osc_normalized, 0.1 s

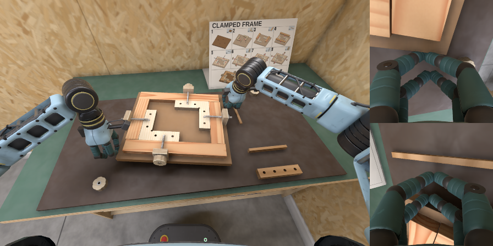R 616 -191 53, 37 3 -93, -92 -12 -38, 0, tips 19 -3 131, 19 10 131, -19 4 129, -19 -11 131. L 364 249 62, -21 -2 -98, -97 -16 21, 0, tips 16 -2 127, 19 -13 132, -19 -8 131, -19 4 131. Base. Head 0 52. Camera 131 1 528, 61 0 -79, 0 -100 0

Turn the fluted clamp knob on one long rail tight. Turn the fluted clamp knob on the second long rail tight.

[0.025, 0.020, 0.002, -0.009, -0.025, 0.037, 1.00, 0.000, 0.000, 0.000, 0.000, 0.000, 0.000, 0.000, 0.000, 0.000, 0.000, 0.000, 0.000, -0.026, -0.022, 0.000, 0.009, -0.002, 0.039, 0.99, 0.000, 0.000, 0.000, 0.000, 0.000, 0.000, 0.000, 0.000, 0.000, 0.000, 0.000, 0.000, 0.000, 0.000, 0.000, 0.000, 0.000]
